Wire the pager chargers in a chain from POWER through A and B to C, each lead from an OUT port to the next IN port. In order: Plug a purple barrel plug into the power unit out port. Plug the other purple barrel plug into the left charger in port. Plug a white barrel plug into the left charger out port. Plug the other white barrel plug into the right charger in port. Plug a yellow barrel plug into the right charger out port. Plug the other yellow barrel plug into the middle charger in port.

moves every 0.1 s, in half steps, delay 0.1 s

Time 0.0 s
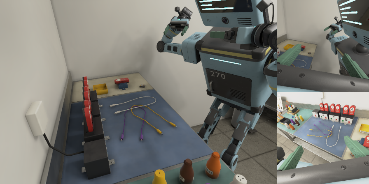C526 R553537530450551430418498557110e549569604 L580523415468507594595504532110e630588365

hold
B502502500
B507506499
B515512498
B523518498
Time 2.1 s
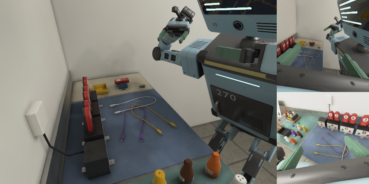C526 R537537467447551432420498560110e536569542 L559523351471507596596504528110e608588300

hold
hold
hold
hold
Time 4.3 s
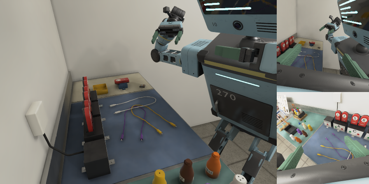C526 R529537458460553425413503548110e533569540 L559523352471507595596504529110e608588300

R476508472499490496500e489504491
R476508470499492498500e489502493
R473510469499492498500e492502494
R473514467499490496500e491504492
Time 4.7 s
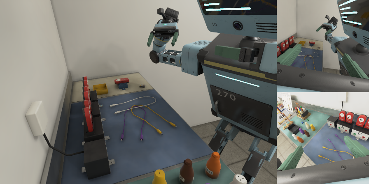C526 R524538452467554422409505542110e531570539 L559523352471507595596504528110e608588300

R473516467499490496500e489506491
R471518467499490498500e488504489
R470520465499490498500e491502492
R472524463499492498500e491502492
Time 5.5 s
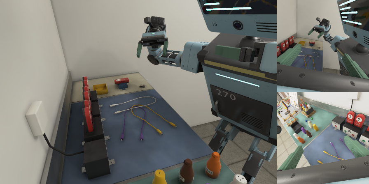C526 R512547436482555418404510528110e527571536 L559523352471507596596504528110e608588300

R474538464500492500500e491504490
R475542466500494500500e490508488
R475546466502494499500e491504492
R477546465502494499500e488504489
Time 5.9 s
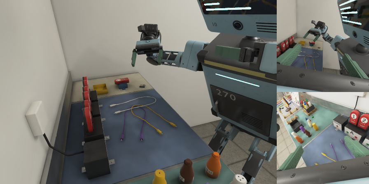C526 R507555428487555418403510522110e524572533 L559523352471507595596504528110e608588300

R480550469502494499500e490506488
R482552470503492501500e491508490
R483552472503494501500e494502494
R483554474503494501500e494502494
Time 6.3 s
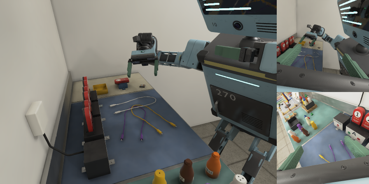C526 R502566421492556418402510517110e522573531 L559523352471507595596504528110e608588300

R486554477503494501500e493504492
R487556479505494503500e491502492
R490554480505494503500e494498495
R490554482503494503500e497498497
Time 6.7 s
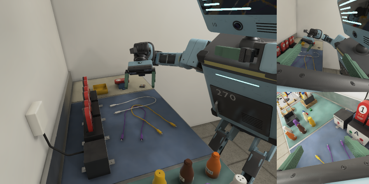C526 R499577416495558419401509512110e521574530 L559523352471507595596504529110e608589300

R493556485503496503500e497500497
R494556489505496503500e494502494
R497552490505494503500e494500494
R497550490503494503500e496500495
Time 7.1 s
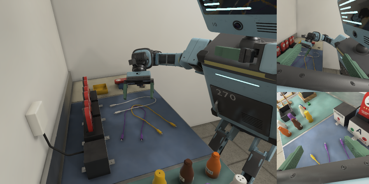C526 R498589412497561420401506509110e519574529 L559523352471507595596504529110e608589300

R498548492503496503500e497498497
R499546496503496503500e499500498
R501544497505496503500e497502497
R501542497505496503500e497504497
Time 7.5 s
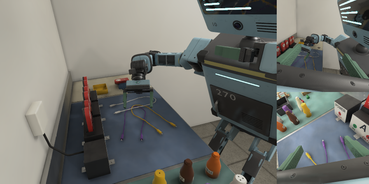C526 R498599410499562422400504505110e519574528 L559523352471507596596504528110e608588300

R501540497503496501500e497502497
R502536499503496501500e497496497
R503532501503496503500
R501528502
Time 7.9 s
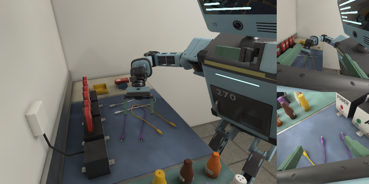C526 R498608410500564423400502502110e518574527 L559523352471507595596504529110e608589300

R503526501503498501500
R503522501503498501500
R503518501503498501500e497494499
R501514502
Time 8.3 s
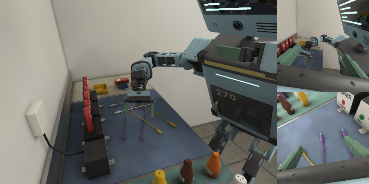C526 R498613410500565424400500500110e518575527 L559523352471507595596504529110e608588300

R501508502
hold
R500502500
hold
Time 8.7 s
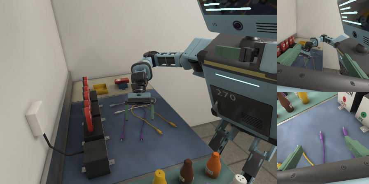C526 R499616410501566425400500499110e518574527 L559523352471507596596504528110e608588300

hold
R504508486500498500460
R506518473500498500460
R507524462502498499460
R506526460500498500460
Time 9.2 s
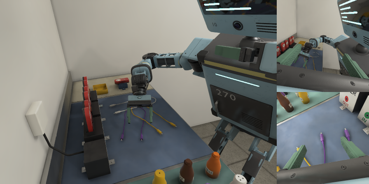C526 R499618407501566425400500498084e516577525 L559523352471507595596504528110e608588300

R506526460501498502460
R506528465501498502469
R506532471
R504536480
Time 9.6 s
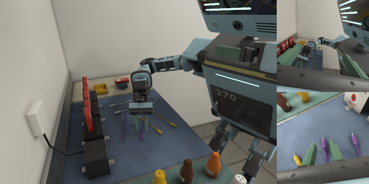C526 R501624399502566425400500497032e512583517 L559523352471507595596504528110e608588300

R501530491
R499522498
R500512500
hold
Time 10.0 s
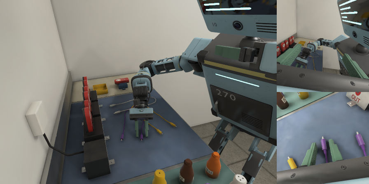C526 R501629397502566425400500497032e512587515 L560523352471507595596504528110e608588300

R500506500
hold
R500506500502500499468
R500504500
R500498500500500500500
R492480496499504503500
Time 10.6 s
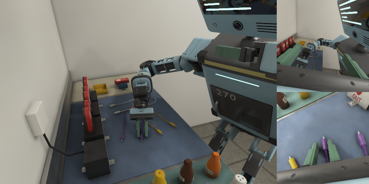C526 R502629397503566425400501497018e512587515 L560523352471507595596504528110e608589300

R493460492499510503500
R491450480500526500500
R490456468500540500500
R484474457500552500500e481528445
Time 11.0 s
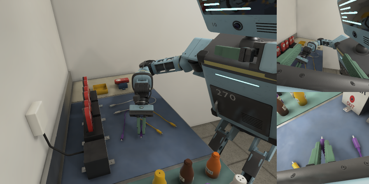C526 R500622395495566425400500506010e511587513 L559523352471507596596504528110e608588300

R479490454498560501500
R477500455496564501500
R480502456496564501500
R480500458499564503500
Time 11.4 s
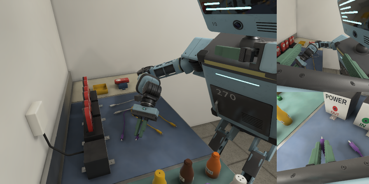C526 R496619386465565433411500546010e507596499 L559523352471507596596504528110e608588300

R481502460501564502500e499544377
R483504459501564502500e495516376
R482504462499562503500e484476381
R469504462499554503500e483458398
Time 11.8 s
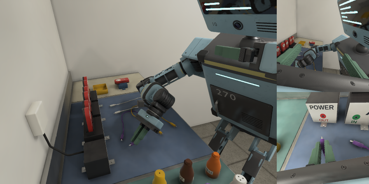C526 R492620377438565455442500581010e507604474 L559523352471507596596504528110e608588300

R456504466498542501500e492462421
R452506475500526500500e492468454
R458506486e490470482
R475504493e491480499
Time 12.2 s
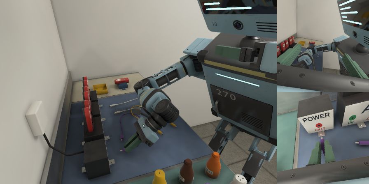C526 R484621369427564477470500595010e504596457 L559523352471507596596504528110e608588300

hold
hold
hold
hold
